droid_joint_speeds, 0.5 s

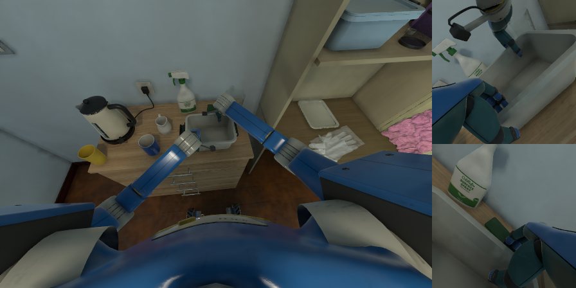R joints 37 18 -38 78 10 -70 49, 654 -81 132, -1 -1 -100, 100 -8 -1, 36, tips 15 20 124, 22 72 125, 5 71 125. L joints 15 19 -43 111 -4 -82 50, 487 46 132, 1 0 -100, -100 1 -1, 39, tips 15 -19 124, 21 -74 125, 3 -72 124. Torso joints 725. Base. Camera 121 -7 749, 50 -5 -86, -10 -99 0

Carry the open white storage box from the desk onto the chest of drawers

[0.01, 0.02, 0.02, 0.06, 0.02, -0.06, -0.01, 0.60, 0.000, 0.000, 0.000, -0.002, -0.001, 0.001, 0.000, 0.000, 0.000, 0.02, 0.00, 0.02, 0.06, 0.02, -0.07, -0.02, 0.60, 0.000, -0.002, 0.000, 0.000, 0.000, 0.000, 0.000, 0.000, 0.000, 0.000, 0.000, 0.000, 0.000]
